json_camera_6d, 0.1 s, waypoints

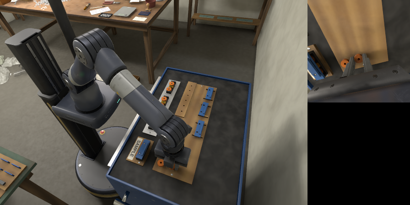R 68 230 682, 6 67 74, 92 24 -30, 24. Base. Camera 678, -7 -67 -74
{"arm": {"position": [0.068, 0.230, 0.682], "rotation": [0.375, -0.705, 0.602, 0.925, 0.240, -0.295], "gripper": 0.024}, "base": [0.000, 0.000, 0.000]}

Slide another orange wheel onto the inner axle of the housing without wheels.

{"arm": {"position": [0.066, 0.213, 0.670], "rotation": [0.375, -0.707, 0.600, 0.925, 0.238, -0.297], "gripper": 0.014}, "base": [0.000, 0.000, 0.000]}
